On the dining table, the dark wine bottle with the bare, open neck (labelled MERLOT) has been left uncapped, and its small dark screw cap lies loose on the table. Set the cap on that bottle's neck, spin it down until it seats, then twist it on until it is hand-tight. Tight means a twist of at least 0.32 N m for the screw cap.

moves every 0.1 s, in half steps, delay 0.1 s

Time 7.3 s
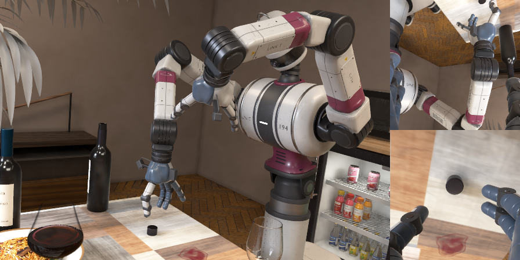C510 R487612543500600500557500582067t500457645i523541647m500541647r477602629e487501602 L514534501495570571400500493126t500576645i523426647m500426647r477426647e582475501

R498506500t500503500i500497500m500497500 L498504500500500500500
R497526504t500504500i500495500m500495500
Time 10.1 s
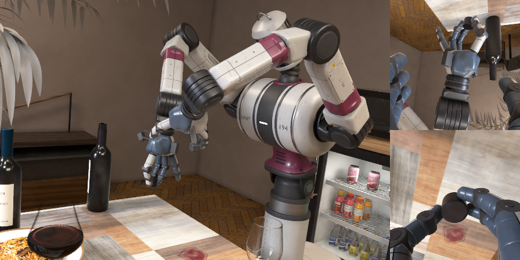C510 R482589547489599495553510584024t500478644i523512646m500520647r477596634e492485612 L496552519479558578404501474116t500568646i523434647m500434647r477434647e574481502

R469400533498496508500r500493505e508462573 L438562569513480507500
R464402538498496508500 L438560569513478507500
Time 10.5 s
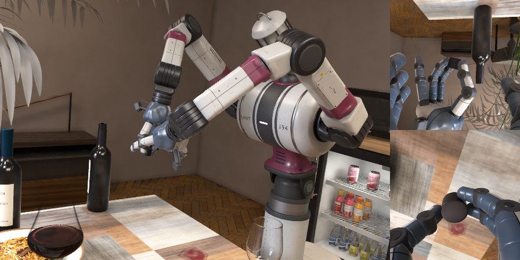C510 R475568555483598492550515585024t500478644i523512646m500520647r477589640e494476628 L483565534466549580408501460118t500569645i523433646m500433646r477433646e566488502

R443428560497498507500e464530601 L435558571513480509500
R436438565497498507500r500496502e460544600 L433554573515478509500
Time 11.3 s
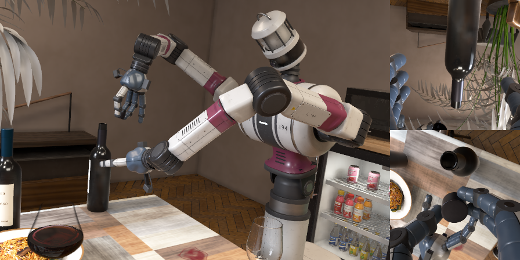C510 R449548582473595486545525586024t500478644i523512646m500520647r477581644e484492666 L456584563439529574423501436119t500569645i523433646m500433646r477433646e551514505

R480502521t500522491i500483493m500480493r500498501 L480508521505490505500
Rt500517494i500487495m500485495r500498501 L493502507
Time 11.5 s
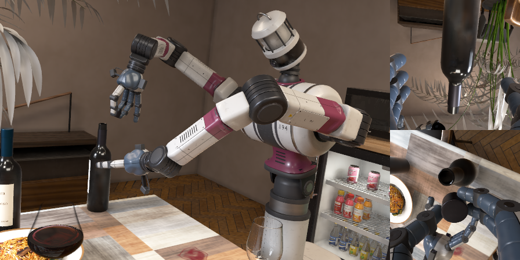C510 R446549586471595485543526586024t500478644i523512646m500520647r477580644e483495670 L453586566435526572426501433119t500569645i523433646m500433646r477433646e549520505

hold
hold
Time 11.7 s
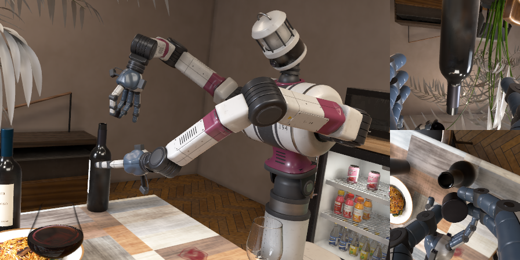C510 R446549586471595486543527586025t500478644i523512646m500520647r477579645e483495671 L453586566434525571427500432119t500569645i523433646m500433646r477433646e549521505

Rt500517494
Le505516485
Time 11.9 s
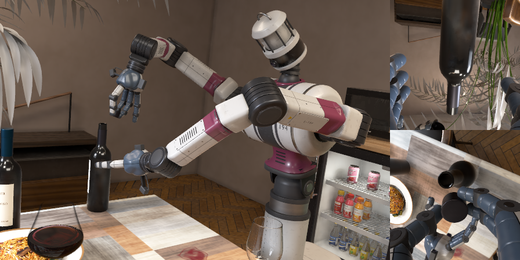C510 R446549586471595486543526586025t500478644i523512646m500520647r477579645e483495671 L453586566434525571427500432119t500569645i523433646m500433646r477433646e549521504

R500500500 L500500502e513534466
Le516544460
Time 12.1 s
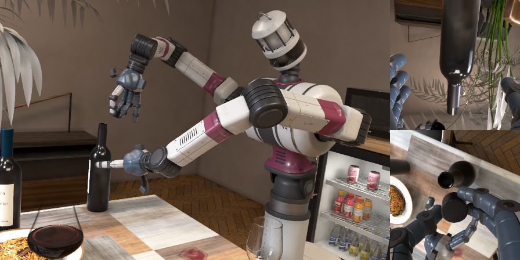C510 R446549586471595486543526586025t500478644i523512646m500520647r477579645e483495671 L453586567434525571427500432119t500569645i523433646m500433646r477433646e550522503

Le517544465
L500498498e516542470
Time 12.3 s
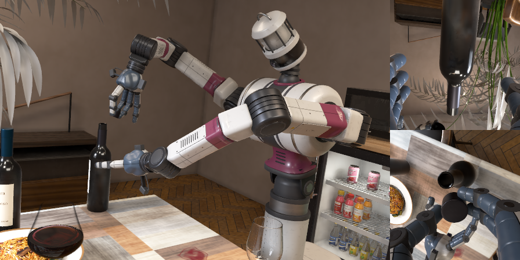C510 R445549586471595486543526586025t500478644i523512646m500520647r477579645e483495671 L452586567434525571427500432119t500569645i523433646m500433646r477433646e551527499

L500500500t500497500i500503500m500503500r500503500e512540478
L475508522t500494500i500506500m500506500r500506500e487536516
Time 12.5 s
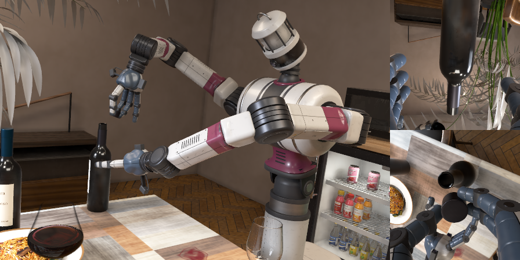C510 R446549586471595486543526586025t500478644i523512646m500520647r477579645e483495671 L453586567434525571427500432118t500569645i523433646m500433646r477433646e553531496

L445518553
L431522570i500505500m500505500r500505500
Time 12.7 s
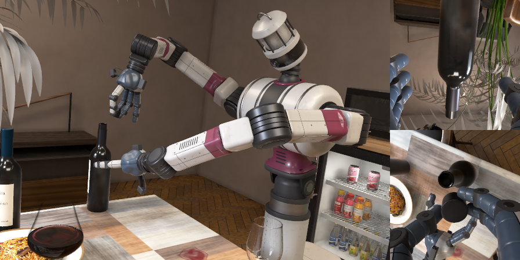C510 R446549586471595486543526586025t500478644i523512646m500520647r477579645e483495671 L449587569434525571427500432111t500565645i523437647m500437647r477437647e552535496

L436522569i500505500m500505500r500505500
L451518554t500498500i500505500m500505500r500505500
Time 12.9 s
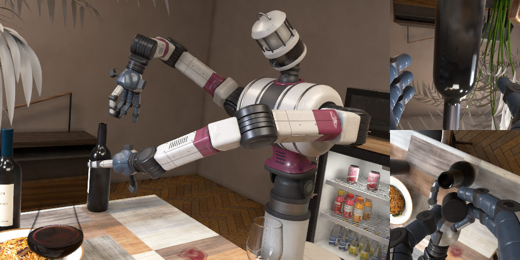C510 R445549586471595486543526586025t500478644i523512646m500520647r477579645e483495671 L442590577435525571426500432106t500563645i523440646m500440646r477440646e547538506

L466512538t500497500i500505500m500505500r500505500
R500500500 L482506521t500496499i500505500m500505500r500505500
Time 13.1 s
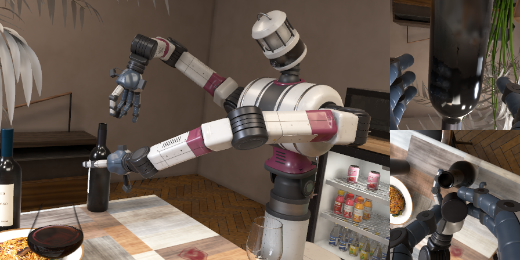C510 R446549586471595486543526586025t500478644i523512646m500520647r477579645e483495671 L437591582435525571426500432102t500563645i523443646m500443646r477443646e543540515

L492502509i500506500m500506500r500506500
Lt500496499i500506500m500506500r500506500
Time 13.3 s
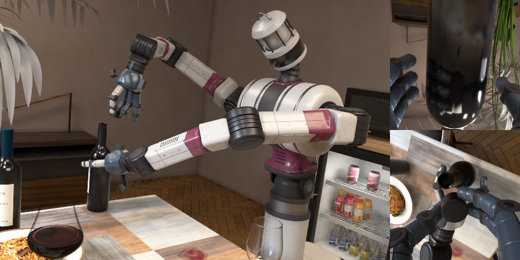C510 R446549586471595486543526586025t500478644i523512646m500520647r477579645e483495671 L436592584434525571427500432097t500560645i523445646m500445646r477445646e542542520

Lt500496500i500506500m500506500r500506500
L500502500t500495500i500506500m500506500r500506500
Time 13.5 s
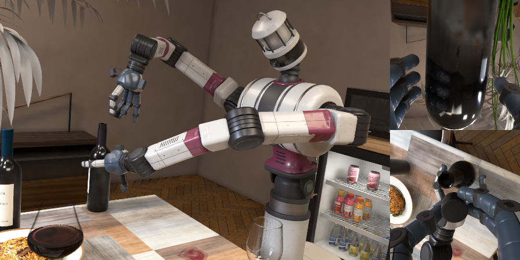C510 R446549586471595486543526586025t500478644i523512646m500520647r477579645e483495671 L435592584434525571427500432092t500558645i523449646m500449646r477449646e541542520

Lt500495500i500506500m500506500r500506500
R500500500 L500500500t500495500i500505500m500505500r500505500
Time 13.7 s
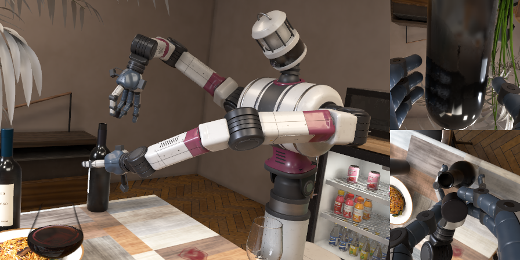C510 R446549586471595486543526586025t500478644i523512646m500520647r477579645e483495671 L435592584434525571427500432086t500556645i523452646m500452646r477452646e541542520

Lt500495500i500505500m500505500r500505500
Lt500495500i500505500m500505500r500505500
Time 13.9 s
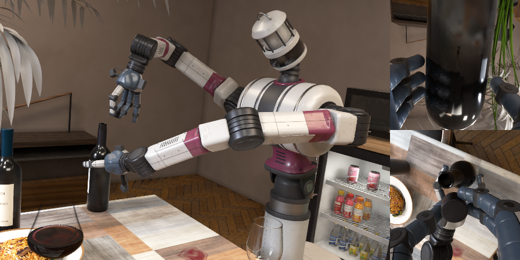C510 R446549586471595486543526586025t500478644i523512646m500520647r477579645e483495671 L435592584434525571427500432081t500554645i523455646m500455646r477455646e541542520

Lt500494500i500505500m500505500r500505500
L498500502t500494500i500505500m500505500r500505500
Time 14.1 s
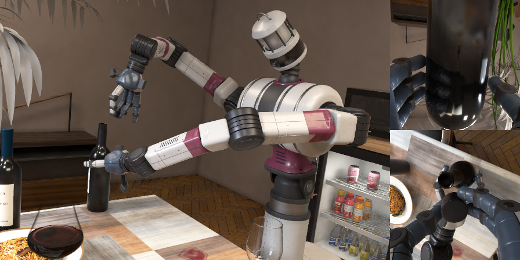C510 R446549586471595486543526586025t500478644i523512646m500520647r477579645e483495671 L435592584434525571427500432075t500551645i523458646m500458646r477458646e541542520

Lt500494500i500501500m500505500r500505500
Lt500495500m500500501r500505500
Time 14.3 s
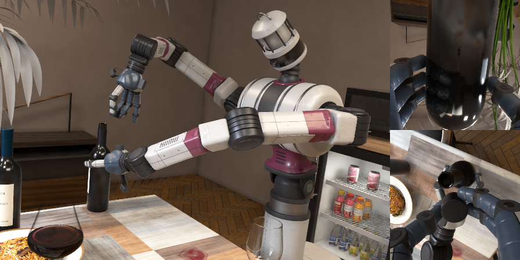C510 R446549586471595486543526586025t500478644i523512646m500520647r477579645e483495671 L435592584434525571427500432070t500548645i523459646m500460646r477461646e541542520

Lt500495500i500499500m500499500r500500501
Lt500493500i500504500m500504500r500503500
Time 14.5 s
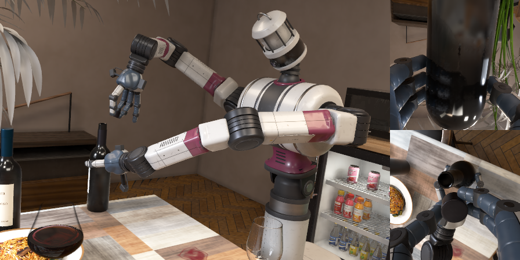C510 R446549586471595486543526586025t500478644i523512646m500520647r477579645e483495671 L435592584434525571427500432069t500546645i523459646m500460647r477462646e541542520

Lt500483499i500510500m500511499r500510499
R498500500m500484494 Lt500474495i500516498m500517497r500516497
R484508499 Lt500474495i500516498
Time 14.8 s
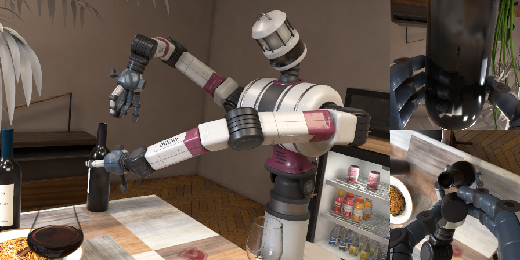C510 R446549586471595486543526586025t500478644i523512646m500520647r477579645e483495671 L435592584434525571427500432067t500544645i523460646m500460647r477461647e541542520

R466516497 Lt500472494i500517497m500517497r500516497
R464522497 Lt500473495i500516498
